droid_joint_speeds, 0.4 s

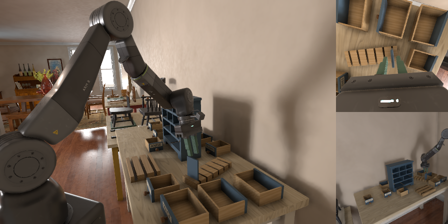R joints -69 46 85 -17 53 109, 353 448 928, 21 -12 -97, -49 -87 0, 24. Torso joints 488. Base. Camera 533 -231 1252, -38 90 -21, 93 38 -4

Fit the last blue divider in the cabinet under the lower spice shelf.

[0.00, 0.06, 0.03, -0.03, -0.09, 0.00, 0.78, 0.000, 0.000, 0.000, 0.000]
